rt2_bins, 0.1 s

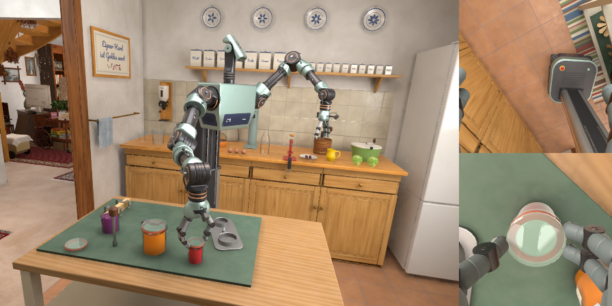R 477 -613 94, -1 1 -100, -31 -95 0, 50, tips 0 -34 145, 12 33 146, -12 33 146. L 456 377 346, 0 0 -100, 0 -100 0, 126, tips 0 75 145, 12 -74 147, -12 -74 147. Base. Camera 1098 -1195 604, -63 74 -24, 75 66 5

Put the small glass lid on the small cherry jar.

0 128 128 128 128 128 128 182 128 120 129 128 134 129 128 134 128 128 128 128 128 128 128 0 128 128 128 128 128 128 128 128 128 128 128 128
